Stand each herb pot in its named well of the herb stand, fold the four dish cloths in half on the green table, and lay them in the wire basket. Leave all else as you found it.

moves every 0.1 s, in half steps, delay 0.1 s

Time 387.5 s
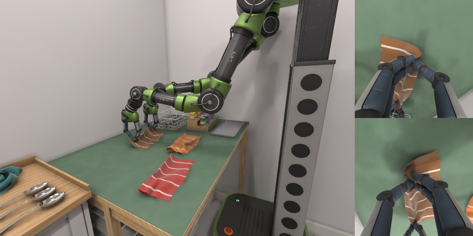C514 R458573490501600500594499466000t500492646i512505648m488505647e559504495 L439574451505600499402505519000t500506646i512493647m488494647e536524420

R510440500 L508440501
R510428500499502498500 L508426501
R510424500499502498500 L510422500498498501500
R510422500499502498500 L510422500
R510422500499502498500 L510422500498496501500
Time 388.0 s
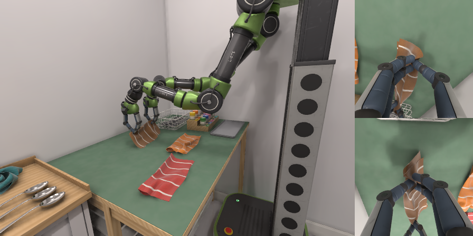C514 R459562490502600499593498464000t500492646i512505648m488505647e561505495 L441562451505600499402505518000t500506646i512494647m488494647e535524420

R510422500500502497500 L510422500
R508422501500502497500 L510422500
R508422501499504498500 L510422500499498498500
R510422500499504498500 L511422502
R513422505 L512422506499496498500
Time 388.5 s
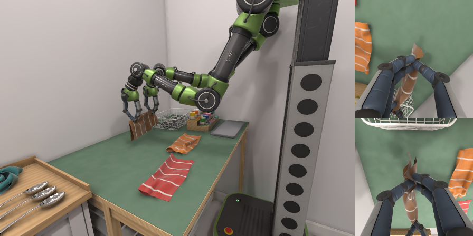C514 R461544490503600499593496462000t500492646i512505648m488505647e559504495 L442544451505600498401505516000t500506646i512494647m488494647e531522422

R517424510500502497500 L516424513
R525430524500504497500 L525430524
R531438537498506497500 L532436539500502500500
R543452558498508497500 L543450558500508500500
R553466575499510498500 L551466576499512498500
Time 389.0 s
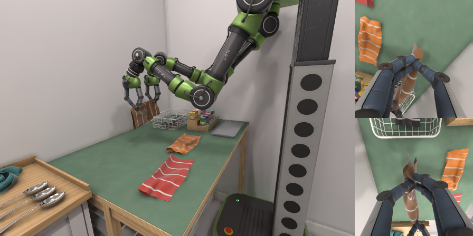C514 R464530493505600498592495460000t500492646i512505648m488505647e559504496 L446531454505600498401505515000t500506646i512494647m488494647e528520425

R561480589500510497500 L558480589499514498500
R564490594500510497500 L561488594500512497500
R563494595500510497500 L563494595502512499500
R564498594500510497500 L563496595502512499500
R564498594500512497500 L563498595502514499500
